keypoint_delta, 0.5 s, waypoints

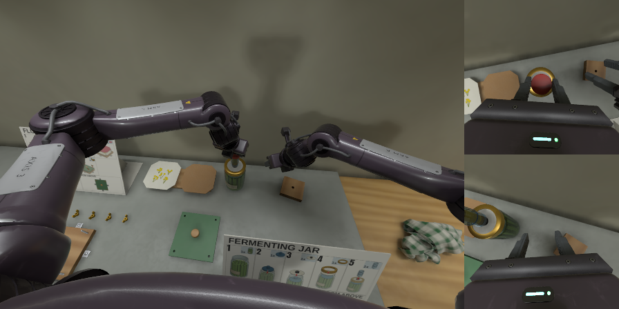R 171 560 417, -14 87 48, 96 0 27, 54. L 11 514 432, 16 90 40, 93 0 -37, 42. Base. Head 6 50. Camera 1593, 0 77 63, 100 0 0

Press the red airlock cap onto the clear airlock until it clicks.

R500500500 L500503500491500503509500496 E500499
